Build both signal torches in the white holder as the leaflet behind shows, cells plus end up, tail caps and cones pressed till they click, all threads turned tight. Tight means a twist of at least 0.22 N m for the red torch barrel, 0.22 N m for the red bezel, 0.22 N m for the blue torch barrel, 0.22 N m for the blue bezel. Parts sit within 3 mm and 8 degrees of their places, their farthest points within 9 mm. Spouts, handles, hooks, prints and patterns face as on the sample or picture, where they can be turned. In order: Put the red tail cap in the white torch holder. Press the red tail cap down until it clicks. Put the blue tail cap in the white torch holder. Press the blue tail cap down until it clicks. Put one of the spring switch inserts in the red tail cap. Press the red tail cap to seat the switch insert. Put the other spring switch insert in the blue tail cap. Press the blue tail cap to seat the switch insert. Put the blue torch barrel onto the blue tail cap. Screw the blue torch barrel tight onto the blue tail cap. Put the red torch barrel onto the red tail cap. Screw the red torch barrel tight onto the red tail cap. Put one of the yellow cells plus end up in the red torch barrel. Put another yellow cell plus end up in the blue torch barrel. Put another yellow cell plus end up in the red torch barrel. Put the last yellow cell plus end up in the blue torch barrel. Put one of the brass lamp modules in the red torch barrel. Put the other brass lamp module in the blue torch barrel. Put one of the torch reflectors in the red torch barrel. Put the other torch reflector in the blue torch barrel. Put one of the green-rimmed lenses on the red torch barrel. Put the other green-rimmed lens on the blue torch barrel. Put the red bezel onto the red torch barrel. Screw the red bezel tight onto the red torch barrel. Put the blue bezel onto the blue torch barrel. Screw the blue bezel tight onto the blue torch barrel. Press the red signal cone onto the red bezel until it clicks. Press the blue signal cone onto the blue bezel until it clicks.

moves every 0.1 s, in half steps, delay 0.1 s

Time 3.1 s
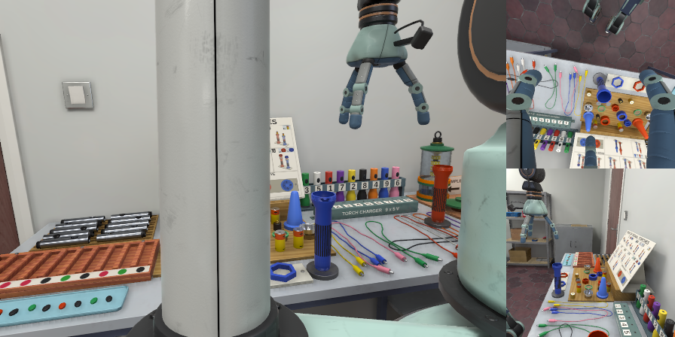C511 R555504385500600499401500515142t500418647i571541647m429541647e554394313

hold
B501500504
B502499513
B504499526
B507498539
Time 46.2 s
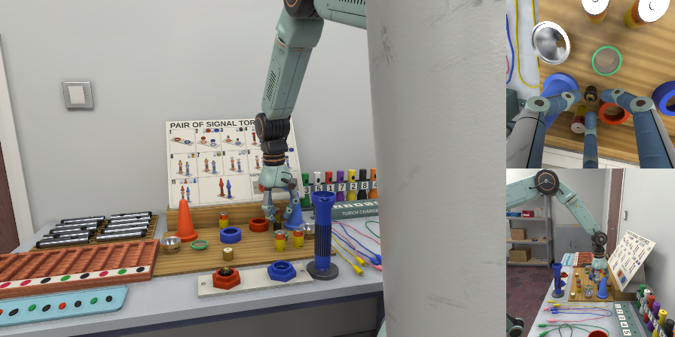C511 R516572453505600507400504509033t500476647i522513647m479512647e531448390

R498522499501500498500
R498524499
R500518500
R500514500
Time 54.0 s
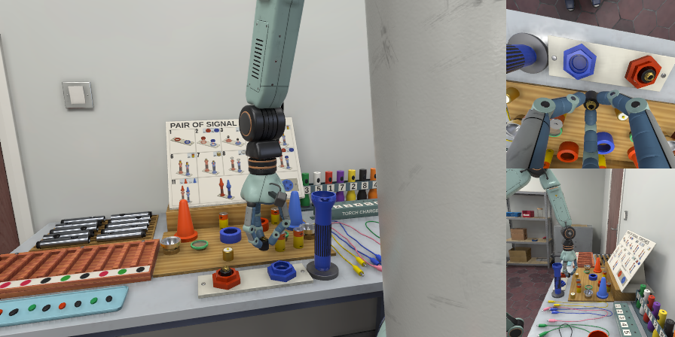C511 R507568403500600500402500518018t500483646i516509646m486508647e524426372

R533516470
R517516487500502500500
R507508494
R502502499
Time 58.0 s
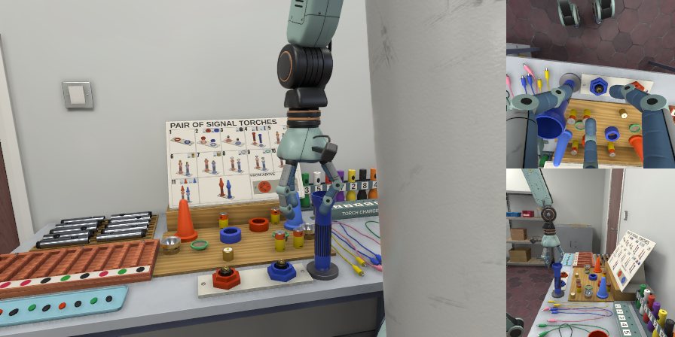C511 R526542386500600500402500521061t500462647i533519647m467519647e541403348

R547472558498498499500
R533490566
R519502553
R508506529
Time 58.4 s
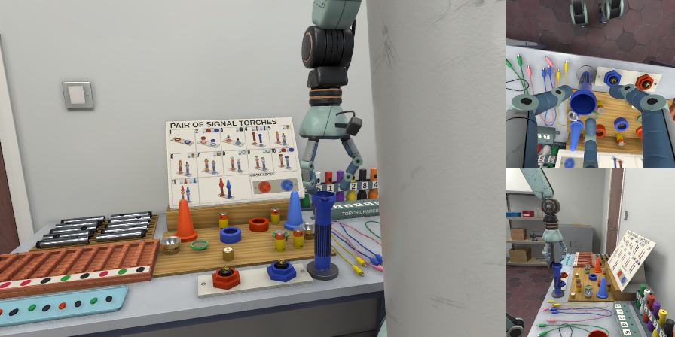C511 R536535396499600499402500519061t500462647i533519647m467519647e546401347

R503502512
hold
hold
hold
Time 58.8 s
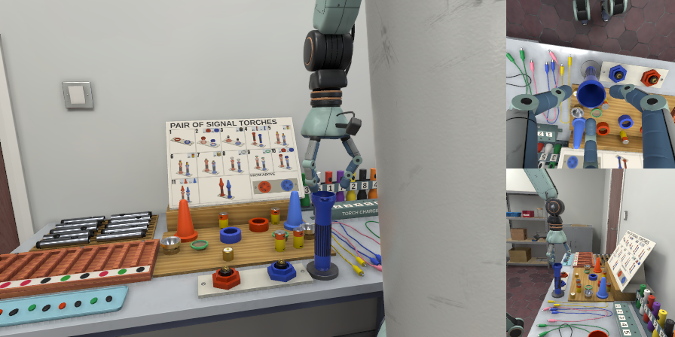C511 R537536400500600499402500519061t500462647i533519647m467519647e546403350

R498518501502500499500
R498534499
R498534501
R500526500
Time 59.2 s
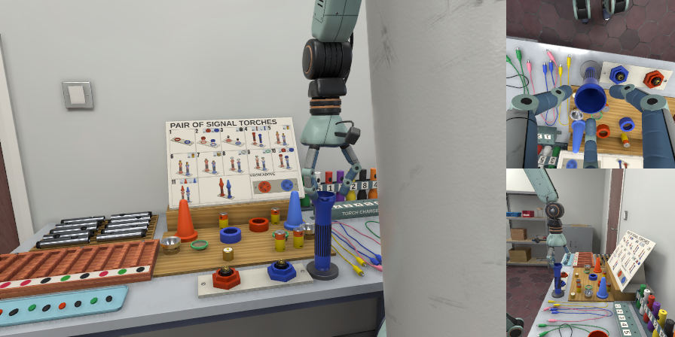C511 R537540399500600500402500519061t500462647i533519647m467519647e545404353

R500514500
hold
R500500500
hold
Rt500505500i496497500m504497500
hold
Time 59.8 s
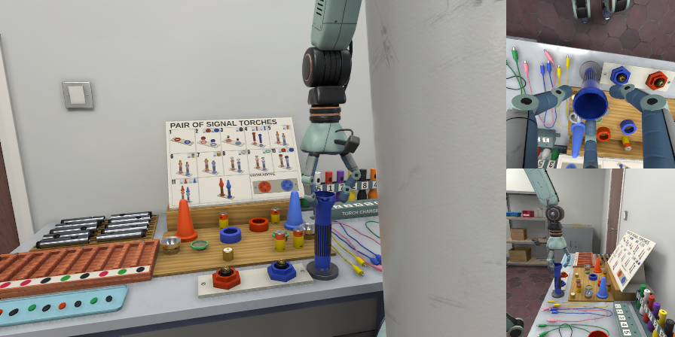C511 R537543400500600500402500519061t500462647i533519647m467519647e544406356

Rt500505500m504498500
Rt500505500i496498500m504498500
Rt500505500i496498500m504498500
Rt500505500i496498500m504498500
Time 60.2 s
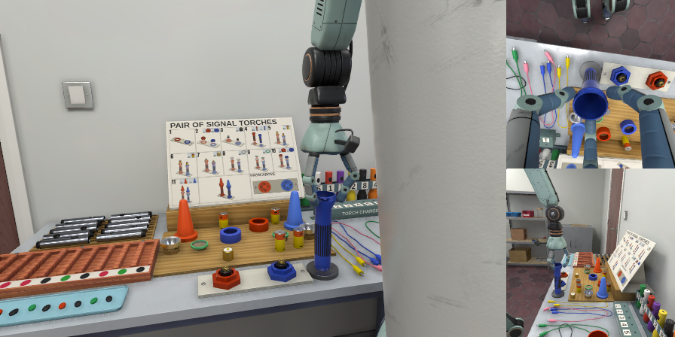C511 R537543400500600500402500519050t500467647i529517646m471517647e544406356

Rt500499500i499499500m501500500
Rt500505498i493496498m507496498
Rt500511496i487492495m514492495
Rt500516494i481490492m519489492
R500498500m518489492
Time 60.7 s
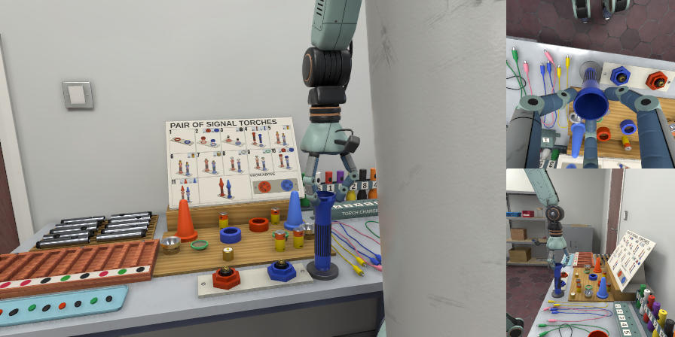C511 R537543400500600500402500519045t500470646i527515646m473516647e544406356

R500488500t500514495
R500474500
R500462500
R498458499500494500500
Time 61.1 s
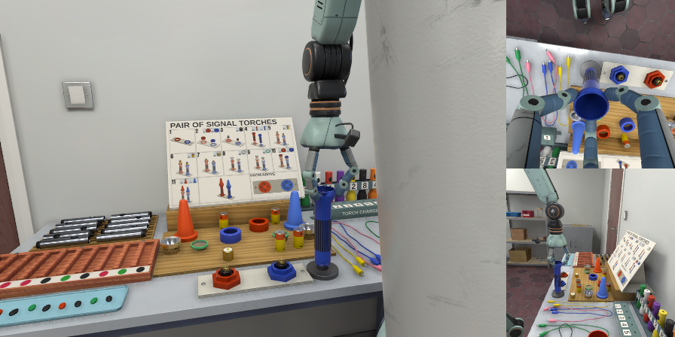C511 R537539400500600500402500519044t500471646i526515646m474516646e545405353

R484466496500468500500
R469478494500438500500
R463488494499418498500
R465494493499408498500
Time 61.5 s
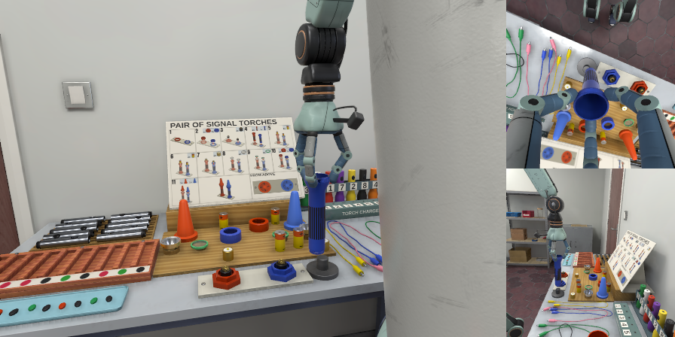C511 R532533399500600500401500487044t500471646i526515646m474515646e545401347

R467498493498402501500
R469498492499404502500
R469500492501406502500
R467500493500404500500
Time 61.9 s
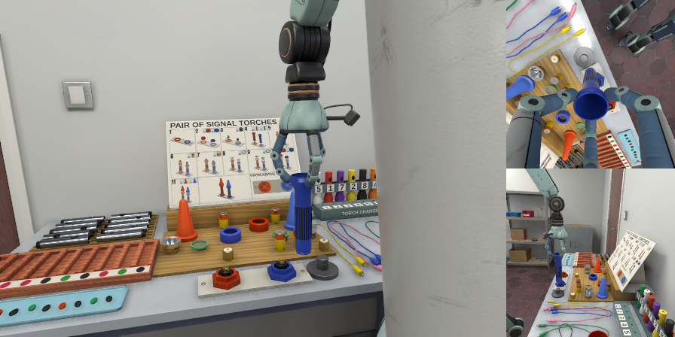C511 R525532397500600500435500424044t500471646i526515646m474515646e543401347

R467502493500404500500
R464506491500408500500
R467510493500422500500
R473512493501442502500
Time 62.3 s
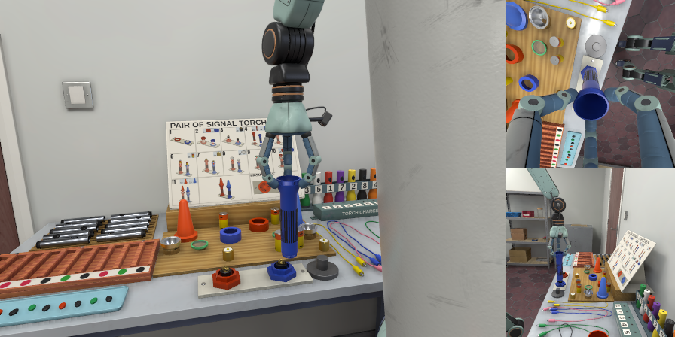C511 R518534395501600500501500400044t500471646i526515646m474515646e540402347

R484508496501470502500
hold
R500500500
hold
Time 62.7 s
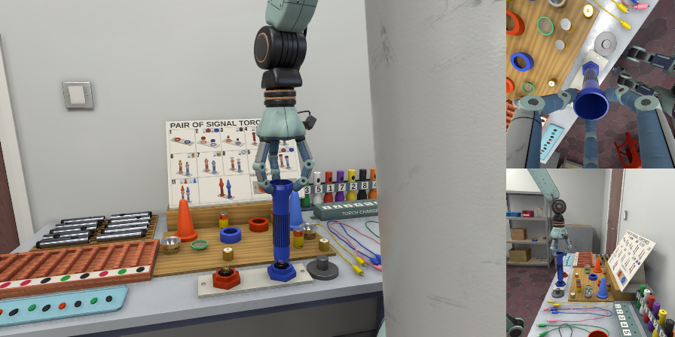C511 R515535395500600500520500402044t500471646i526515646m474515646e538403348

R500502500
R500510500
R499520498499500498500
R499518498
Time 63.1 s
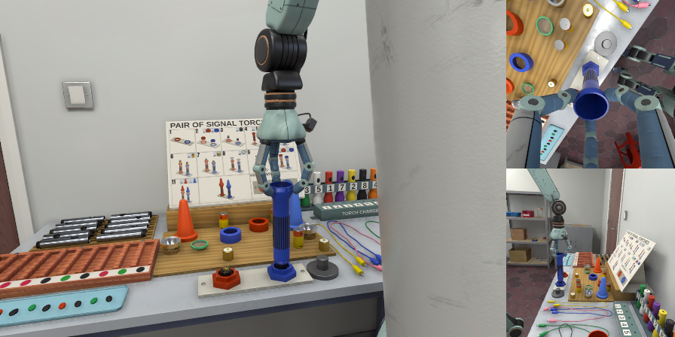C511 R515537394500600500520500402044t500471646i526515646m474515646e538404349

R498512501
R501508504
R501506504500504500500
R501504502500524500500
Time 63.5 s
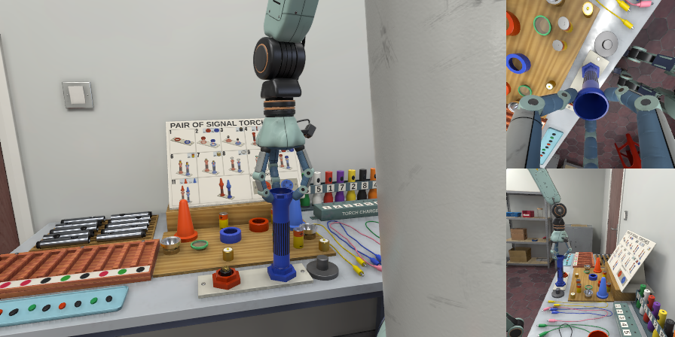C511 R515540395501600500520500402044t500471646i526515646m474515646e536405351

R500502500500550500500
R502502499500580500500
R502502499500606500500
R500502500500614500500
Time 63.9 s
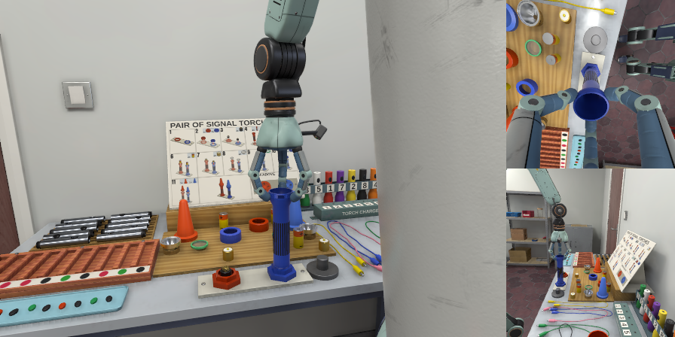C511 R515540395500600500474500403044t500471646i527515646m474515646e536405352

R500502500500618500500m516488493
R502502499500616500500
R502502499500616500500
R500502500500618500500
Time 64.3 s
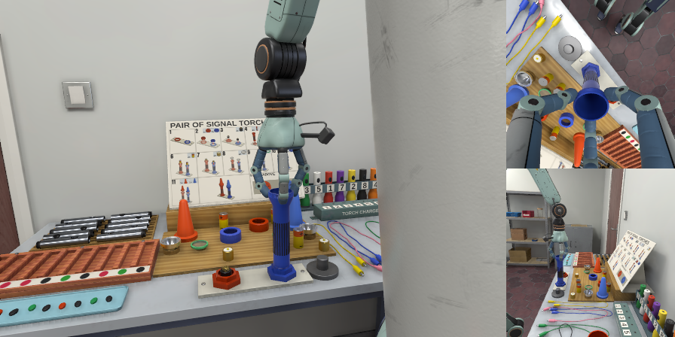C511 R515540395500600500409500459044t500471646i526515646m473515646e536405351

R500502500500616500500
R500502500500616500500
R500502500500618500500
R500502500500618500500
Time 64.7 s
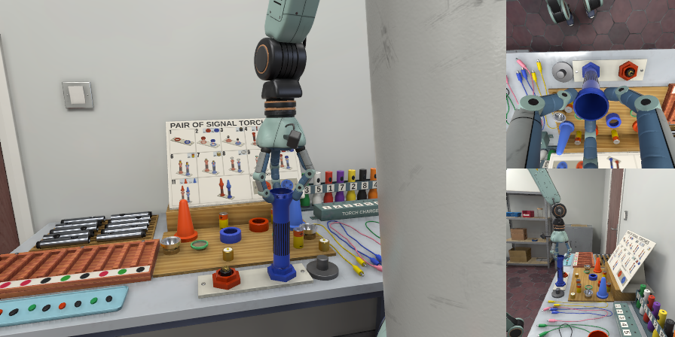C511 R515540395500600500411500545044t500471646i526515646m474515646e536405351

R500502500500616500500
R500502500500618500500
R500502500500616500500
R500502500500614500500
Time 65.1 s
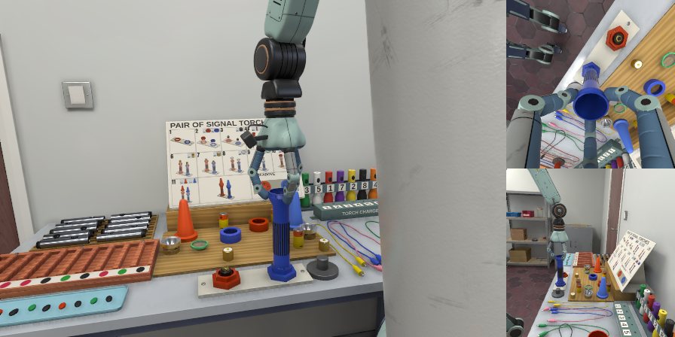C511 R515540395501600500478500598044t500471646i527515646m474515646e536405351

R500502500500618500500
R500500500500616500500
R500500500500618500500
R500502500500618500500
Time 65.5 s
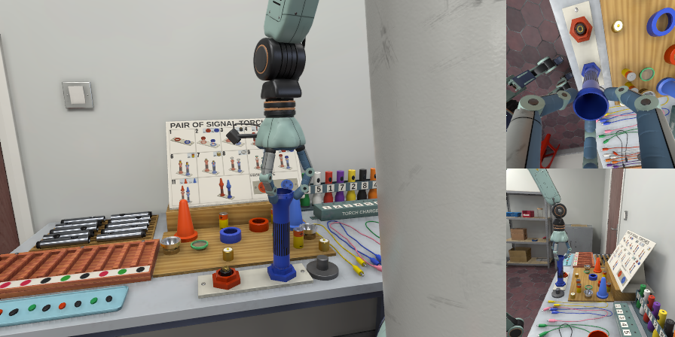C511 R515540395501600499562500578044t500471646i526514646m473515646e536405352

R500502500500616500500
R501500502500616500500
R501500502500618500500
R500500500500618500500i482492493m517490493
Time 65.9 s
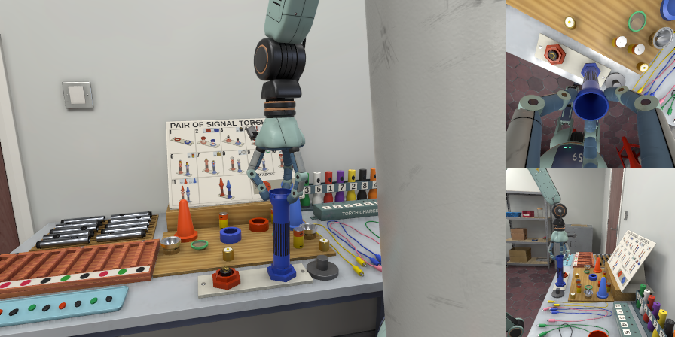C511 R515540395500600499600500502044t500471646i526514646m473515646e536405352

R500500500500614500500
R500500500500592500500
R500500500499568498500
R500500500499536498500
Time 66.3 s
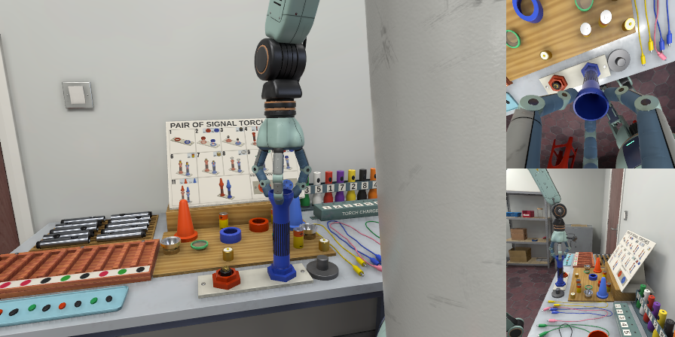C511 R515540395500600499574499433044t500471646i526515646m474515646e536405352

hold
hold
Rt500510497i486494495m513492495
R500502500500498500500t500503499i495498499m505497499
R500500500500494500500t500499500i501500500m499500500
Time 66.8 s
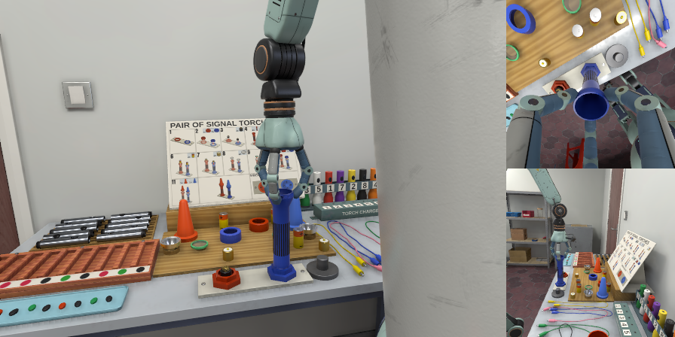C511 R515540395501600499567499426044t500471646i526515646m473515646e536406352

R502500499500486500500t500497500i503501500m497501500
R502502499500464500500t500495500i504502500m496502500
R500500500500440500500t500494500i505503500m496503500
R500500500500414500500t500495500
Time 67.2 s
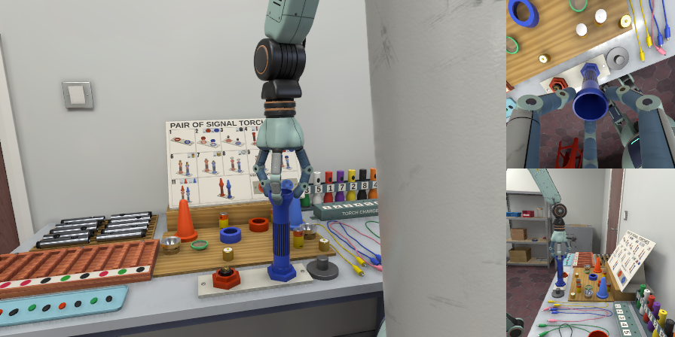C511 R515540395501600499577499436050t500467646i529516646m470516646e536406352

R500500500501394502500t500498500m499502500
R500500500501386502500
R500498500500384500500
R500500500500384500500
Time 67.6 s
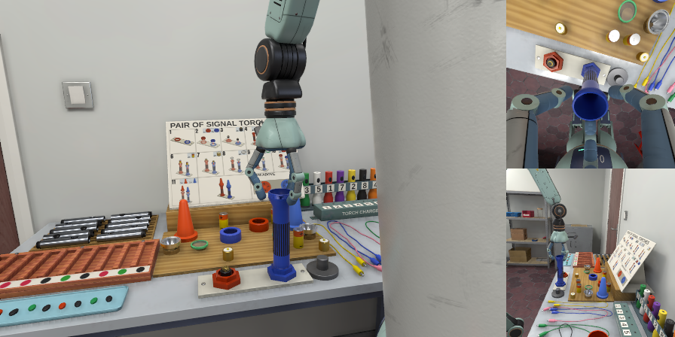C511 R515540395500600499600500505058t500463646i532518646m468519647e536405352

R500500500500384500500
R500500500500386500500
R500500500500386500500
R500500500500386500500
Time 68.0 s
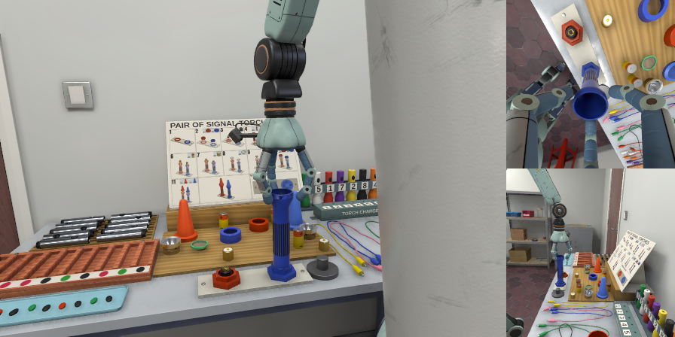C511 R515540395501600500560500580058t500463646i532519646m468519647e536405352

R500500500500386500500
R500500500500386500500
R500500500500384500500
R500500500500386500500
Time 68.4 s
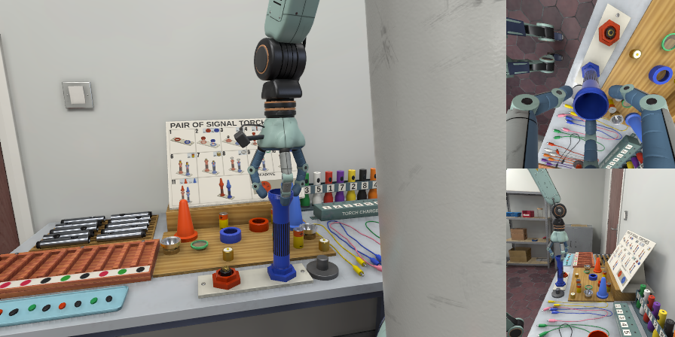C511 R515540395500600500478500598058t500463646i532519646m468519647e536405351

R500500500500384500500
R500500500500386500500
R500500500500386500500
R500500500499384498500
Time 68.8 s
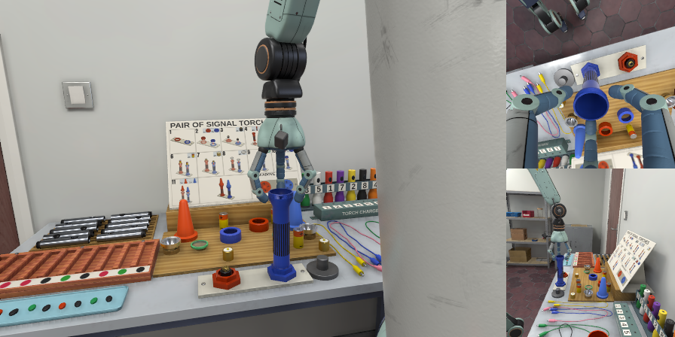C511 R515540395500600500411500546058t500463646i532519646m468519647e536405351

R499500502499388498500
R498500501500388500500
R500500500500384500500
R502500499500384500500
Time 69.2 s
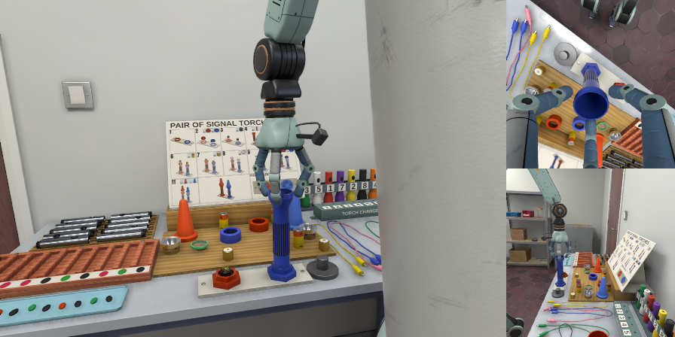C511 R515540395501600500407500462058t500463646i532519646m468519647e536405352

R500500500500386500500
R500500500500386500500
R500500500500388500500
R500500500500408500500
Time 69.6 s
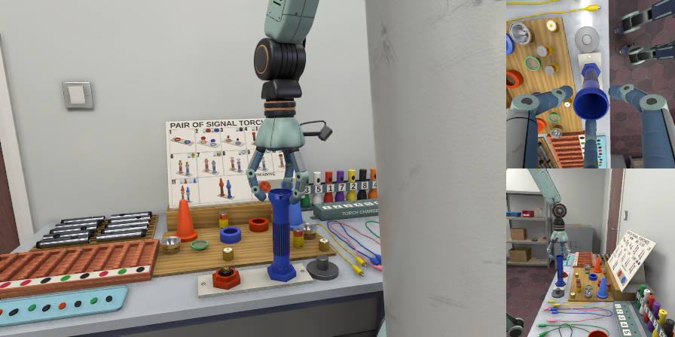C511 R515540395500600500469500405058t500463646i532519646m468519647e536405352

R500500500500438500500
R500500500500466500500
hold
hold
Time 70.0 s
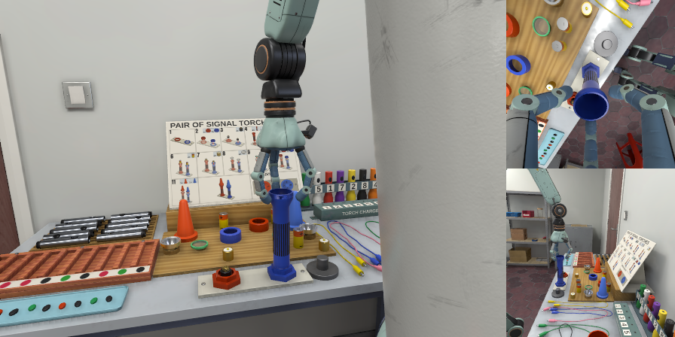C511 R515540395500600500520500402058t500463646i532519646m468519647e536405352

R500500500500500500500t500505500i496498500m504497500
hold
Ri496498500m504497500
Rt500505500i496498500m504497500
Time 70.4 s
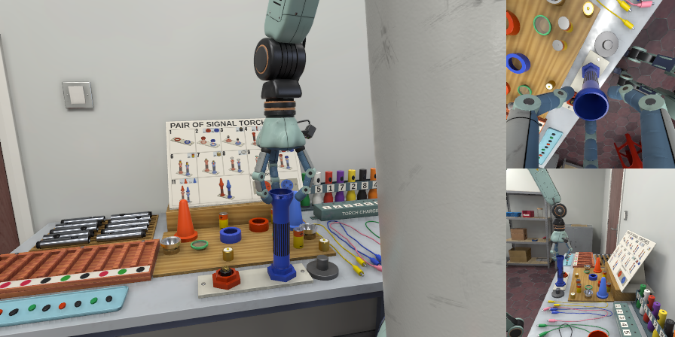C511 R515540395500600500521500402052t500466646i530517646m471517647e536405352

Ri496498500m504498500
Rt500505500i496498500m501500500
Rt500503499i496498499m505497498
Rt500508497i489493496m512493495
Rt500514494i482489492m520488491
Rt500515494i481489491m520488491
R500500500500504500500i481490492
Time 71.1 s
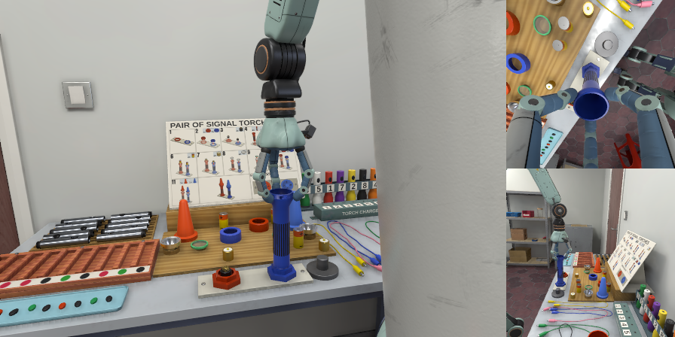C511 R515540395500600500520500402045t500471646i527515646m473515646e536405352

R500500500500524500500
R500500500500550500500
R500500500500582500500
R500500500500606500500
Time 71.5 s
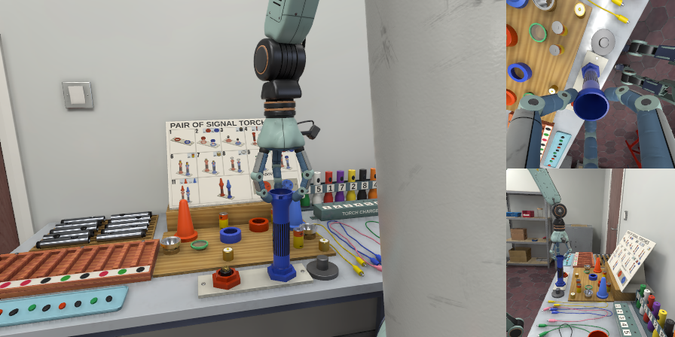C511 R515540395500600500502500400044t500471646i527515646m474515646e536405352

R500500500500614500500
R500500500500618500500
R500500500500618500500
R500500500500616500500
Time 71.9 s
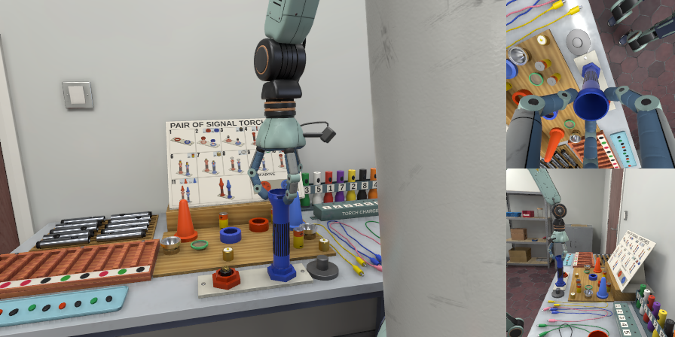C511 R515540395500600500427500432044t500471646i527515646m474515646e536405352

R500500500500618500500
R500500500500618500500
R500500500500618500500
R500500500500618500500
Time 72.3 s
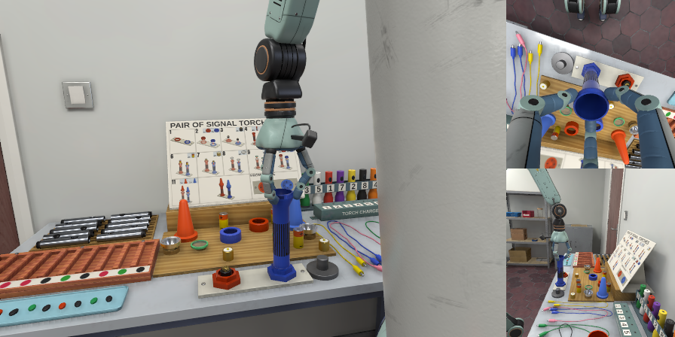C511 R515540395501600500401501513044t500471646i527515646m474515646e536405352

R500500500500616500500
R498500501500616500500
R498500501500616500500i480492492m519489492
R501500502500618500500
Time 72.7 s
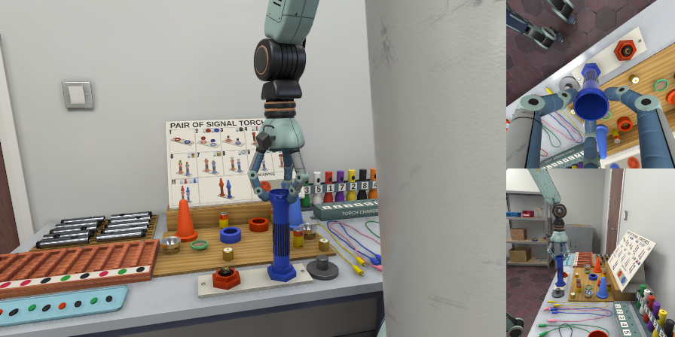C511 R515540395501600499447501585044t500471646i527515646m474515646e536405352

R501500502500618500500
R501500502500616500500
R501500502500618500500
R500500500500616500500
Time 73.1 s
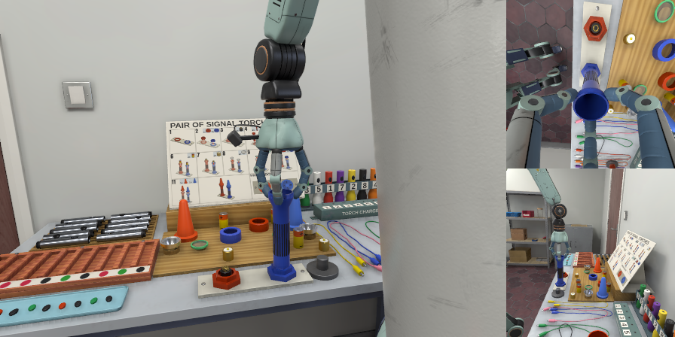C511 R515540395500600499534501594044t500471646i526515646m474515646e536406352

R500500500502616499500
R502500501502618499500
R502500499500618500500
R500500500500616500500
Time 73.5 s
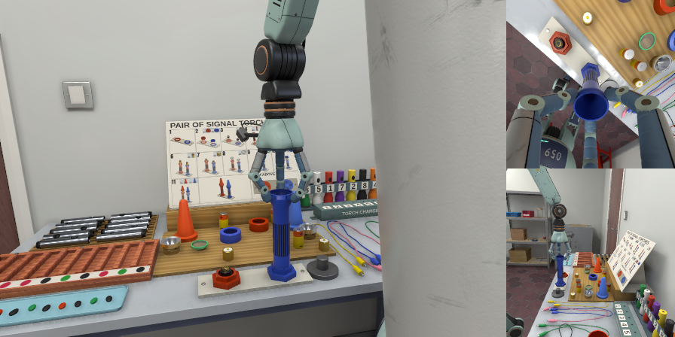C511 R515540395500600500594500534044t500471646i526515646m474515646e536405352

R501500502500616500500
R502500499500612500500
R502500499500592500500
R500500500500568500500
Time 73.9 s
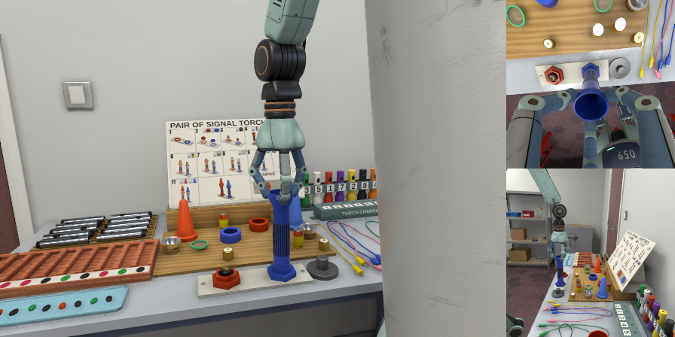C511 R515540395500600500587500450044t500471646i526515646m474515646e536406352

R500500500500536500500
hold
hold
Rt500511497i486493495m515492495
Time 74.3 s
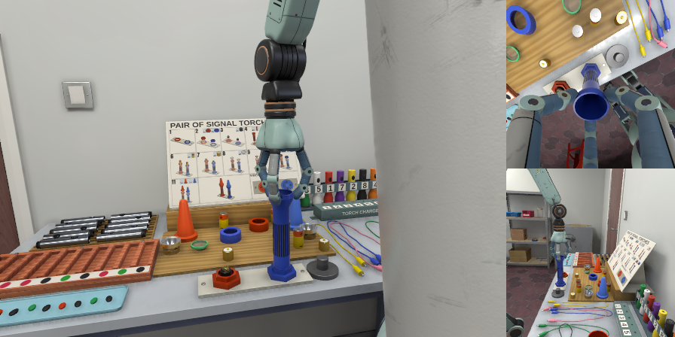C511 R515540395500600500567500425044t500471646i526515646m474515646e536406352

R500500500500498500500t500504499i495497499m505497499
R500500500500494500500t500499500i501501500m499500500
R502500499500486500500t500497500i503502500m498502500
R500500500500464500500t500495500i504502500m497503500
R500500500500440500500
